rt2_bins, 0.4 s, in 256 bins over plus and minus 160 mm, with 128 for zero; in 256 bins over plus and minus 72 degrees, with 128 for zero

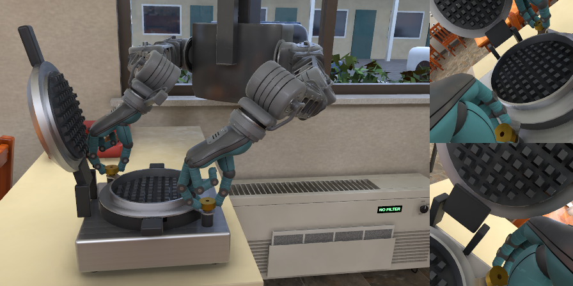R 696 16 968, 0 0 -100, 64 -77 0, 22, tips 13 28 124, 23 65 125, 6 64 125, -10 43 55. L 739 272 968, 0 0 -100, -54 84 0, 21, tips 16 -28 124, 24 -64 125, 6 -65 125, -10 -43 56. Base. Camera 1284 560 1261, -85 -43 -29, -46 89 2

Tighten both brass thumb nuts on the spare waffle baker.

0 128 128 128 128 128 131 232 125 111 134 129 135 130 128 137 131 128 128 128 128 128 128 128 128 130 234 129 144 133 130 121 129 128 121 130 128 128 128 128 128 128
